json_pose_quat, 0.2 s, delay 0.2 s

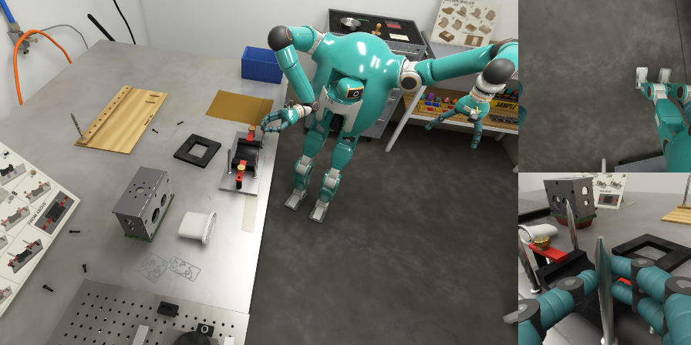R 517 -191 1031, 86 -47 -18, -48 -88 -1, 7, tips 0 -13 145, 12 11 147, -12 12 147. L 352 435 1193, 1 0 -100, 0 -100 0, 126, tips 0 75 145, 12 -74 147, -12 -74 147. Base. Camera 1365 202 1804, -60 -28 -75, -50 86 8
{"right": {"position": [0.517, -0.191, 1.031], "rotation": [0.155, 0.742, -0.196, 0.623], "gripper": 0.007, "thumb": [0.000, -0.013, 0.145], "index": [0.012, 0.011, 0.147], "middle": [-0.012, 0.012, 0.147]}, "left": {"position": [0.352, 0.435, 1.193], "rotation": [0.002, -1.000, 0.000, -0.003], "gripper": 0.126, "thumb": [0.000, 0.075, 0.145], "index": [0.012, -0.074, 0.147], "middle": [-0.012, -0.074, 0.147]}, "base": [0.000, 0.000, 0.000]}

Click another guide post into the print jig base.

{"right": {"position": [0.516, -0.192, 1.020], "rotation": [0.155, 0.741, -0.196, 0.623], "gripper": 0.000, "thumb": [0.000, -0.003, 0.142], "index": [0.012, 0.001, 0.143], "middle": [-0.012, 0.004, 0.144]}}
